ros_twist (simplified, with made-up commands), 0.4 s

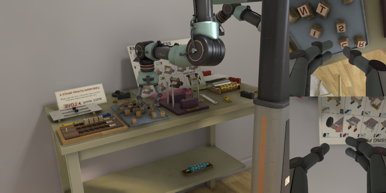R 454 -243 298, 82 -1 -58, 2 100 1, 29, tips 0 -24 146, 12 22 147, -12 22 147. L 310 283 69, 0 1 -100, -63 -77 0, 18, tips 0 18 145, 12 -17 146, -12 -18 147. Base. Camera -606 1045 479, 74 -60 -30, -64 -76 -7

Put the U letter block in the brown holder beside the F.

right_twist: {linear: {x: 0.000, y: 0.000, z: 0.000}, angular: {x: 0.00, y: 0.00, z: 0.00}}
right_gripper: {position: 0.029}
right_thumb: {thumb_x: 0.000, thumb_y: 0.000, thumb_z: 0.000}
right_index: {index_x: 0.000, index_y: 0.000, index_z: 0.000}
right_middle: {middle_x: 0.000, middle_y: 0.000, middle_z: 0.000}
left_twist: {linear: {x: -0.018, y: -0.031, z: -0.035}, angular: {x: -0.01, y: 0.01, z: -0.19}}
left_gripper: {position: 0.018}
left_thumb: {thumb_x: 0.000, thumb_y: 0.000, thumb_z: 0.000}
left_index: {index_x: 0.000, index_y: 0.000, index_z: 0.000}
left_middle: {middle_x: 0.000, middle_y: 0.000, middle_z: 0.000}
cmd_vel: {linear: {x: 0.000, y: 0.000}, angular: {z: 0.000}}
